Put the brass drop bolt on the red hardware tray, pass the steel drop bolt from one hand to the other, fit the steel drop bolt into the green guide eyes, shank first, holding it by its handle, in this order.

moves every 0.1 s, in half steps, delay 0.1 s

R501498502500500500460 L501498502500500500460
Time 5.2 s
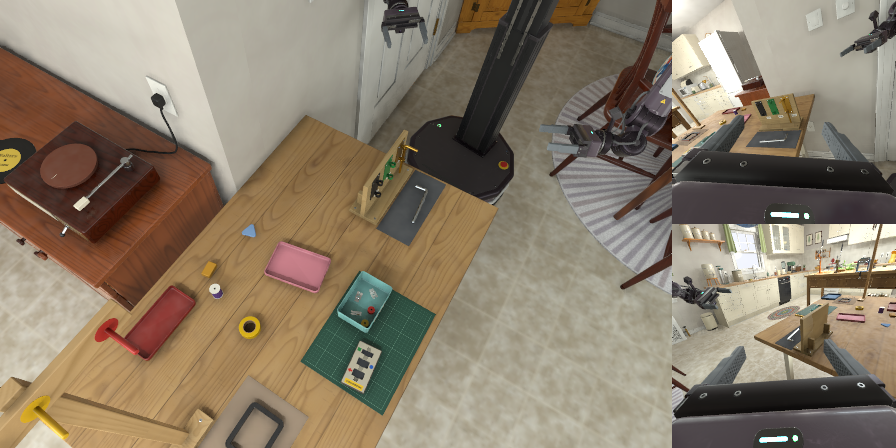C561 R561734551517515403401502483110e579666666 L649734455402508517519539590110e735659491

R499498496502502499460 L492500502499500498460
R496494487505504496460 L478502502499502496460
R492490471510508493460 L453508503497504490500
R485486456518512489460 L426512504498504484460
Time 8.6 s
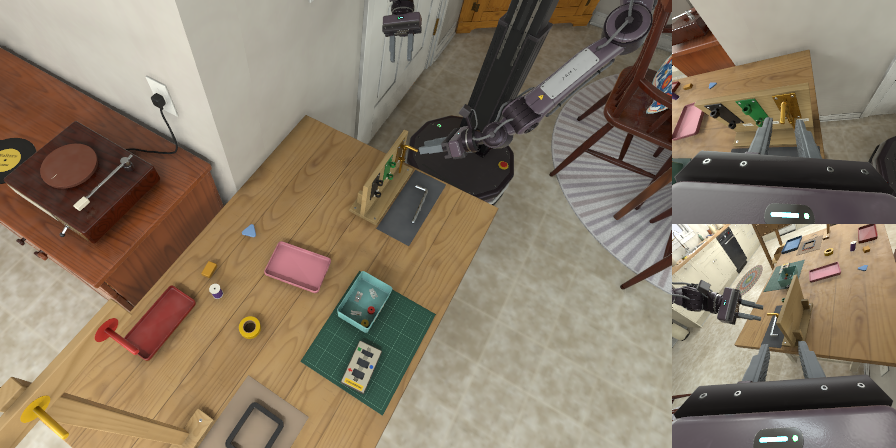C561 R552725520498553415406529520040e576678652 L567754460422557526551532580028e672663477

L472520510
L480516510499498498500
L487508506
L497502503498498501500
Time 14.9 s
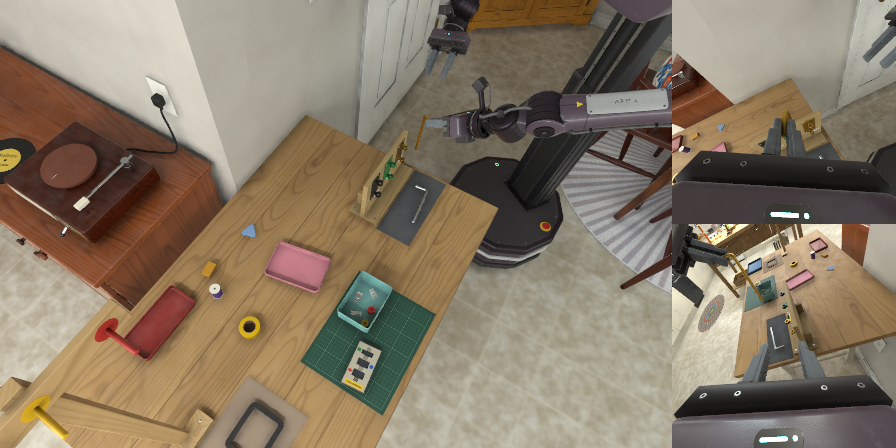C561 R576725504462553424424529558040e651678614 L562709443440558555579533552007e677642397

B507560453
L502498499 B507562452
B507562451
B508564450
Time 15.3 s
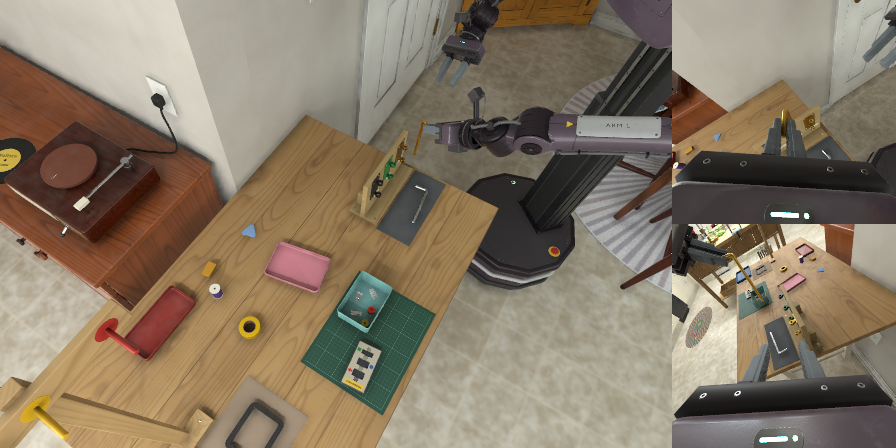C561 R583725496451553430433529568040e673678594 L560708438448558563586533540007e667642376

B508565449
B508566449
B508567448
B508568447
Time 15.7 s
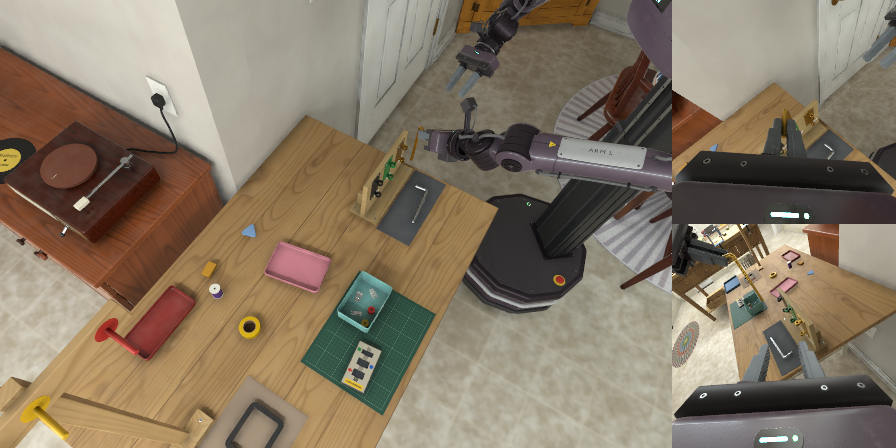C561 R588725487441553439445529578040e692678570 L557708433459558570591533526007e653642355

B509568446
B509568446
B508569446
B508569446
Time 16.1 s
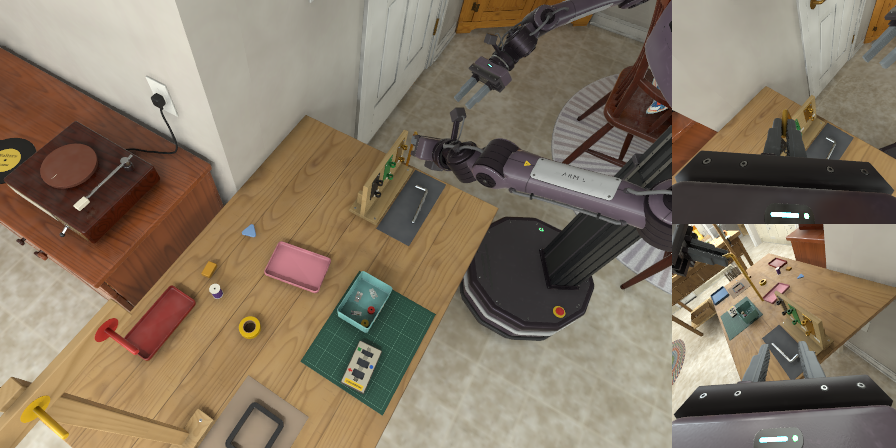C561 R592725476432553449458529586040e708678542 L552708428471558576594533511007e634642336

B509569446
B509569447
B508569447
B508568447
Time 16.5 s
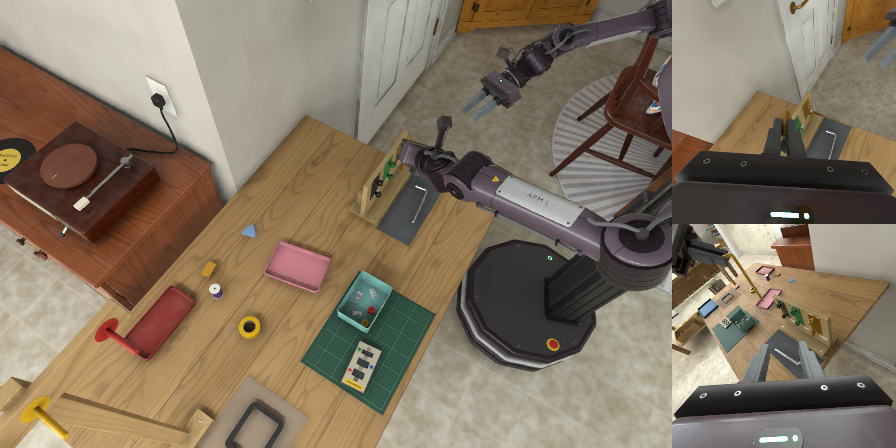C561 R594725465424553461473529592040e720678510 L547708424484558580594533495007e613642320

B508568446
B508568447
B508567448
B508565449
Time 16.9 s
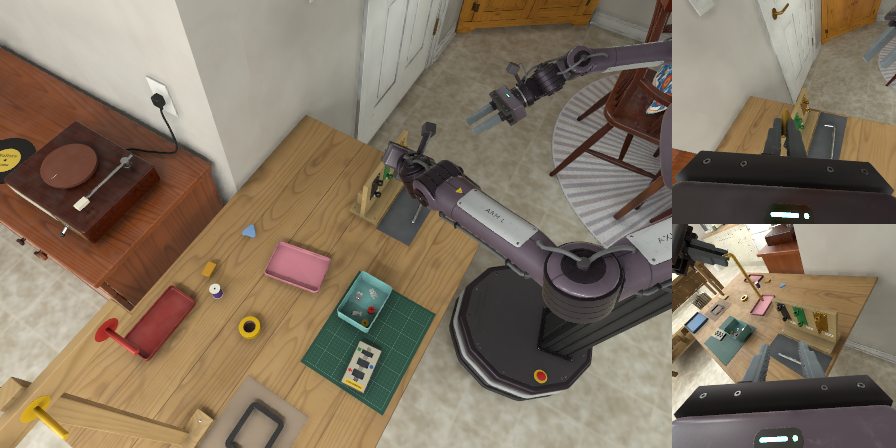C561 R595725454419553474488529595040e726678478 L541708421497558582592533480007e589642308

B508565449
B508564450
B508563451
B507561452
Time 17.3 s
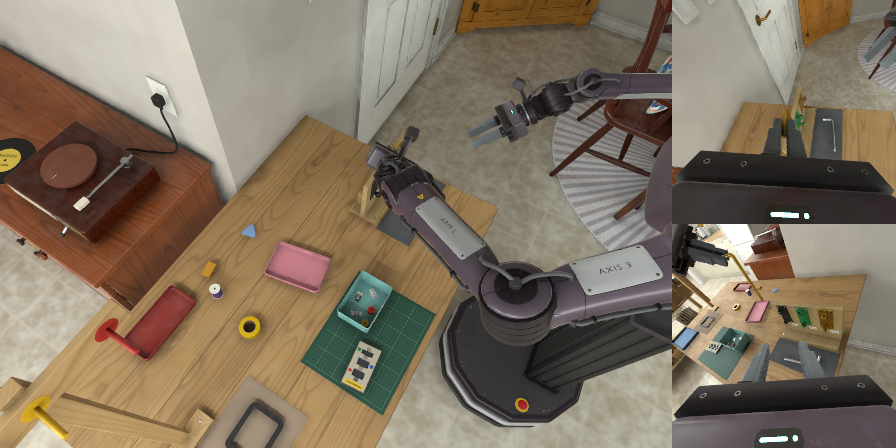C561 R593725443416553487503529596040e727678446 L536708420510558581588533466007e565642300

B507560453
B507559454
B506557456
B506555457
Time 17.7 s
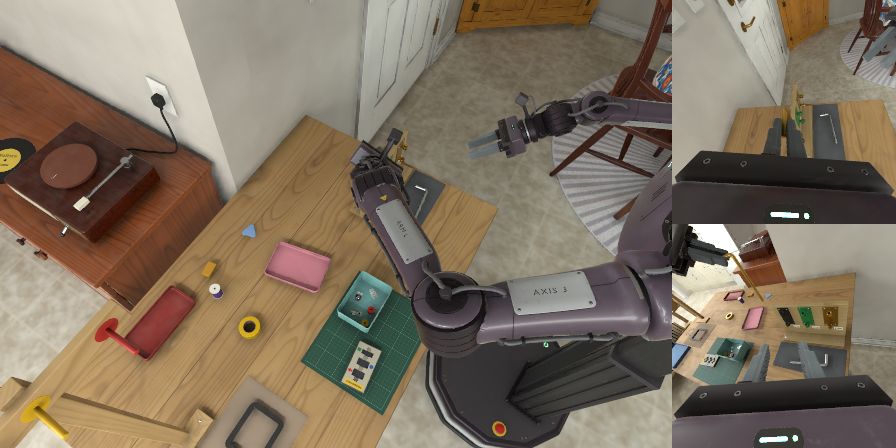C561 R591725434415553499517529594040e723678418 L530708419521558579582533454007e542642296

B506553458
B506551460
B505549462
B505547463
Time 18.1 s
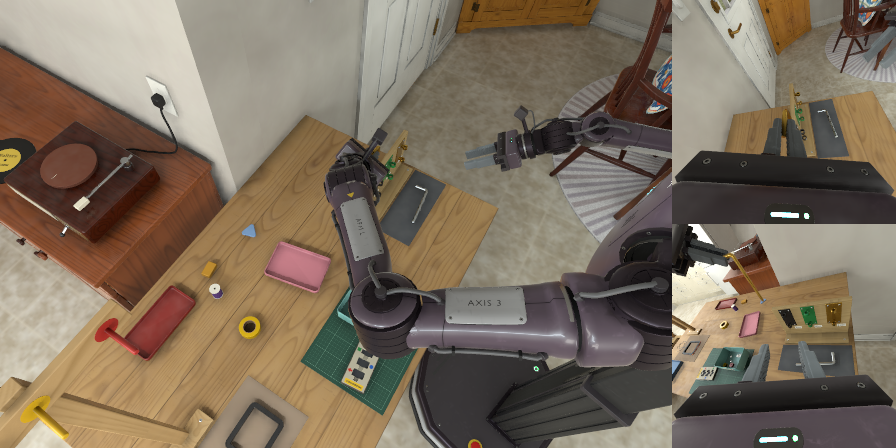C561 R587725426416553510529529591040e717678393 L525708418531558575576533444007e521642295

B505545465
B504543467
B504541468
B504538470
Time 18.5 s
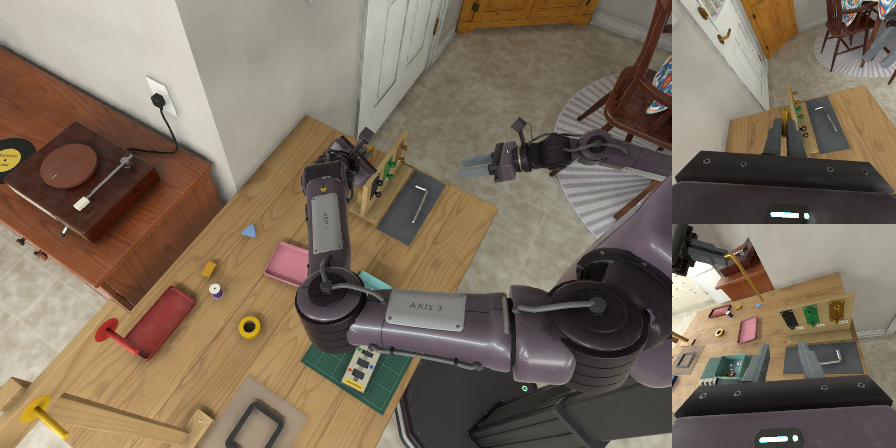C561 R583725419417553519538529588040e708678372 L521708419539558572569533436007e504642296

B504536472
B503533474
B503531476
B502528479
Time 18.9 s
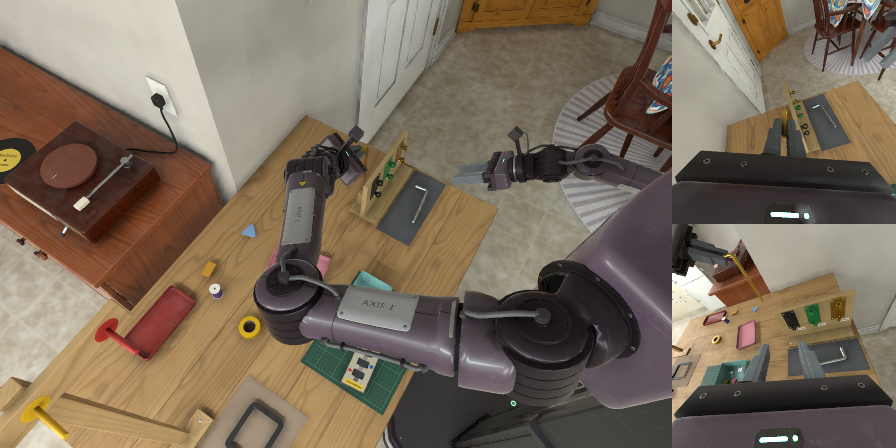C561 R580725415419553526546529584040e700678357 L518709419545558568564533430007e490642299

B502525480
B502522482
B502519485
B501517487
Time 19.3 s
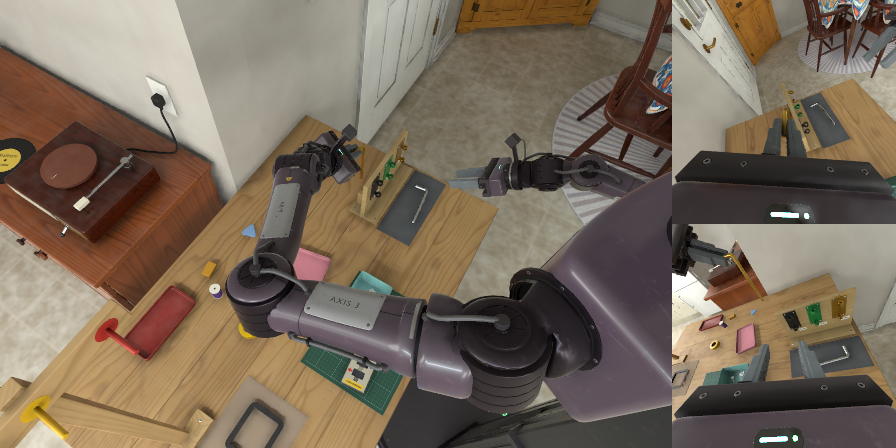C561 R578725412421553530550529582040e694678346 L516708420549558566559533427007e480642302

B501514489
B501511492
B501508494
B500505496
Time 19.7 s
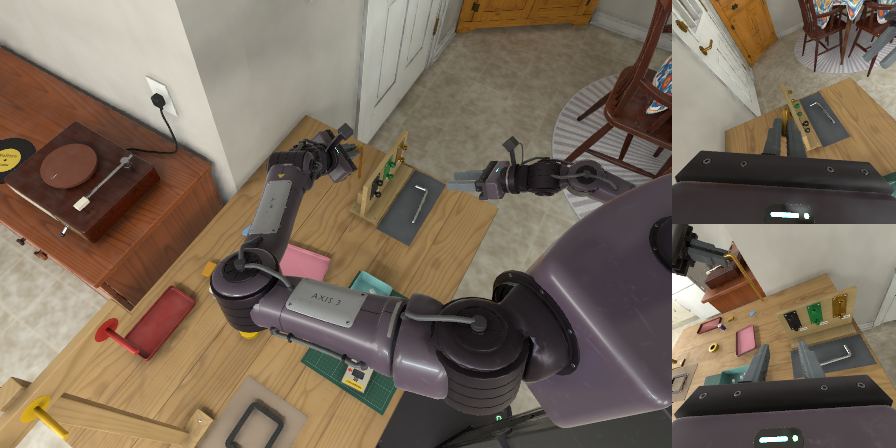C561 R576725410422553533553529580040e690678341 L514708420551558564557533425007e475642303

hold
hold
hold
hold
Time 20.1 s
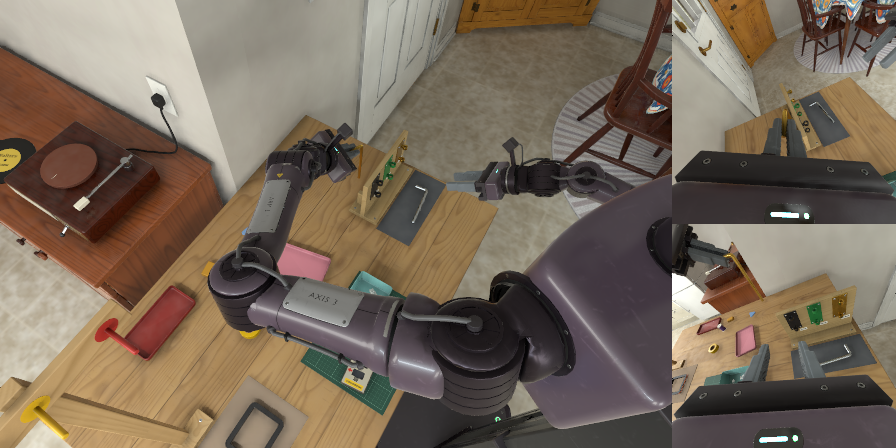C561 R576725410422553533553529580040e689678339 L515708420551558564557533425007e474642304

hold
hold
hold
hold
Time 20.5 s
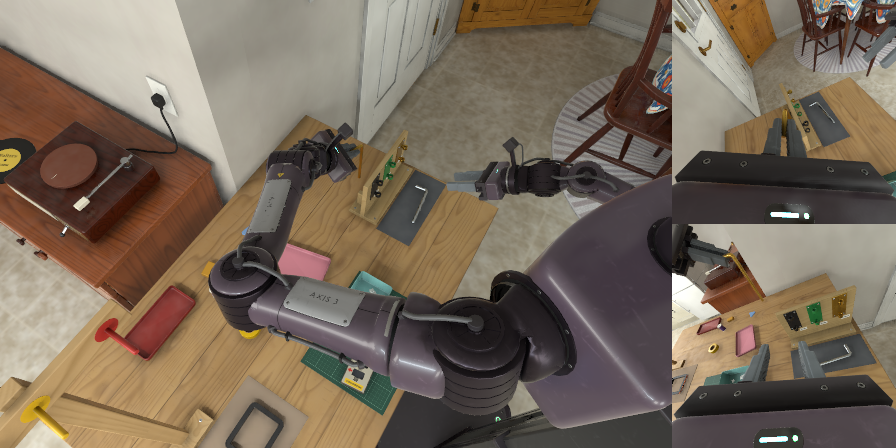C561 R576726410422553533553529580040e689678339 L515708420551558564557533425007e474642304

Re499506504 L501496498e501504504
R501498498 Le500508500
Re500514506 Le499508502
R501496498e500516506 Le499510502
Re502518506 Le499512502
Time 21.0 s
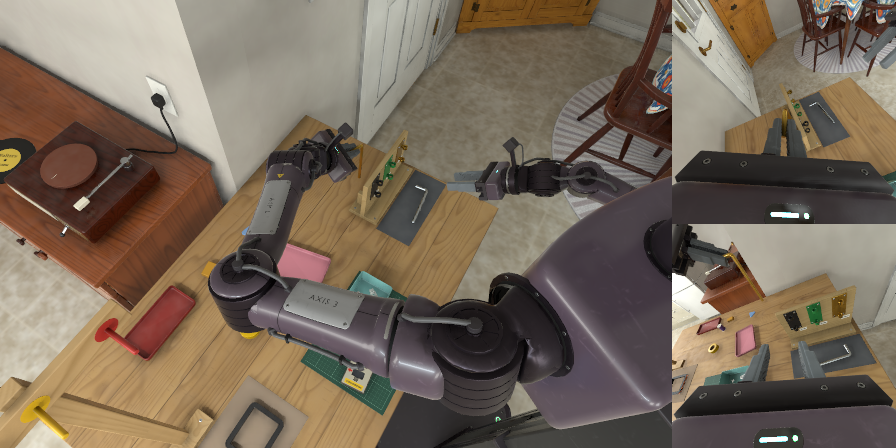C561 R576725410422553533553529580040e690679340 L515708420551558564557533425007e473643303

Re502518508 Le498514501
Re503520510 Le498516501
Re503524510 Le498518501
Re501528510 Le498518501
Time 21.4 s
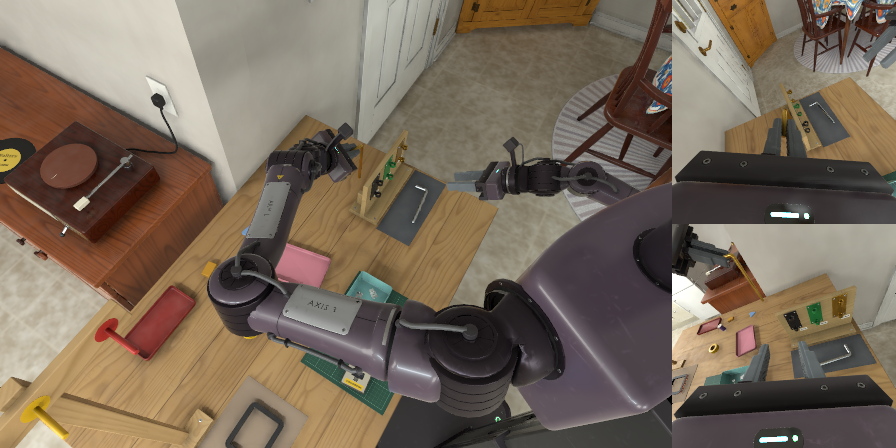C561 R576725410422553533553529580040e691683340 L515708420551558564557533425007e472646302

Re501528512 L501496498e498520501
R499496498e502530514 Le498522501
Re502532514 Le498524501
Re502532516 Le498524501
